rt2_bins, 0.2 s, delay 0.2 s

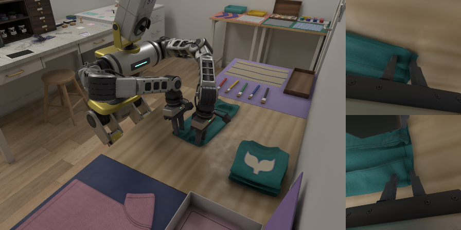R 395 -69 18, 20 1 -98, 8 -100 0, 29. L 498 -63 17, -7 -1 -100, 7 -100 0, 29. Base. Camera 909 -738 660, -53 64 -56, 77 64 1

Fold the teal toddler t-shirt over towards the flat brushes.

0 128 128 128 128 129 128 198 128 128 128 129 129 128 197 128 128 128
